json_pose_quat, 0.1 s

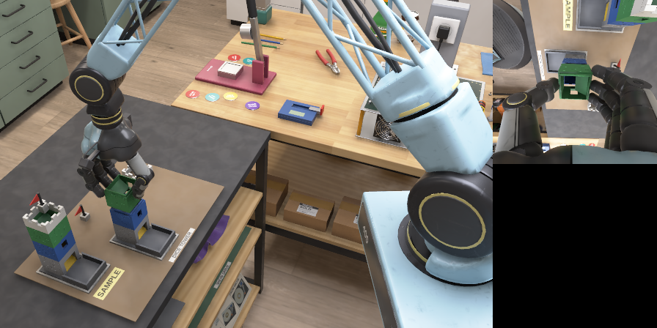R 640 -319 178, 0 -1 -100, 91 -42 1, 54, tips 0 -40 176, 30 37 178, 0 37 178, -30 37 178. Camera 394 513 965, -2 -75 -66, -100 3 0
{"arm": {"position": [0.640, -0.319, 0.178], "rotation": [0.004, 0.844, 0.537, 0.001], "gripper": 0.054, "thumb": [0.000, -0.040, 0.176], "index": [0.030, 0.037, 0.178], "middle": [0.000, 0.037, 0.178], "ring": [-0.030, 0.037, 0.178]}}

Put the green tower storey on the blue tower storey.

{"arm": {"position": [0.640, -0.320, 0.176], "rotation": [0.004, 0.845, 0.536, 0.001], "gripper": 0.038, "thumb": [0.000, -0.031, 0.174], "index": [0.030, 0.033, 0.177], "middle": [0.000, 0.032, 0.177], "ring": [-0.030, 0.032, 0.177]}}
